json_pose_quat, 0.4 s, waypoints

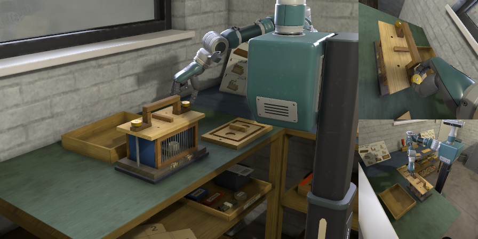R 451 -159 1038, 0 0 -100, 76 65 0, 22, tips 17 28 124, 24 65 125, 6 66 124, -10 43 56, -22 42 51. Base. Camera -316 1100 1486, 50 -80 -33, -85 -53 -1
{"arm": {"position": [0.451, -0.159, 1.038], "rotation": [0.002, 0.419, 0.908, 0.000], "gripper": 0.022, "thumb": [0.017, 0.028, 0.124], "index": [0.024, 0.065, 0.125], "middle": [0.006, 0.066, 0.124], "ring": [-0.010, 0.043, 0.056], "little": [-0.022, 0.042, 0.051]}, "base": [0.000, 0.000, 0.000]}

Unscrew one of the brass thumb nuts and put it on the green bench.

{"arm": {"position": [0.453, -0.158, 1.038], "rotation": [0.005, 0.437, 0.899, -0.001], "gripper": 0.025, "thumb": [0.018, 0.026, 0.124], "index": [0.024, 0.066, 0.125], "middle": [0.005, 0.068, 0.125]}}
